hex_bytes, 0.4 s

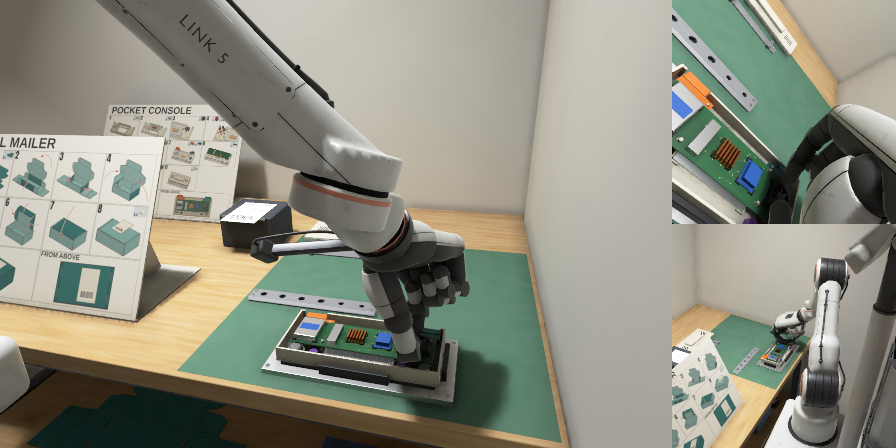R 95 360 500, 27 96 -6, 31 -2 95, 10, tips 24 44 154, 25 87 157, 9 64 89, -14 61 79, -31 59 72. Base. Camera 1199, -1 36 93, 100 4 0

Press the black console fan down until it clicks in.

7E88F47F27DCA9D819E577FF7E18017F38258018007F38688037D08717F77E3838800800800
